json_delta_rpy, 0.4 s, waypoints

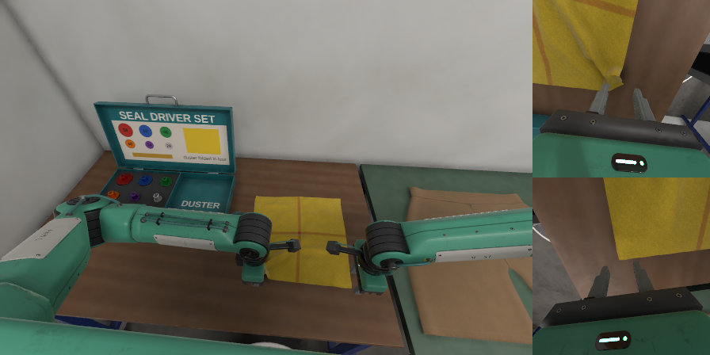R 367 -212 53, 0 0 -100, 100 0 0, 42. L 364 54 50, 0 0 -100, -100 -1 0, 42. Base. Head 5 47. Camera 134 6 683, 68 6 -73, 9 -100 0

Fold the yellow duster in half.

{"right": {"position": {"x": 2.1, "y": 25.2, "z": -30.9}, "rotation": {"roll": 0.1, "pitch": -0.2, "yaw": -1.3}}, "left": {"position": {"x": 7.9, "y": 0.2, "z": -31.3}, "rotation": {"roll": 0.2, "pitch": 0.2, "yaw": -1.3}}, "base": {"forward": -0.1, "left": 0.1, "turn_left": 0.0}, "head": {"pan": 0.1, "tilt": 0.0}}
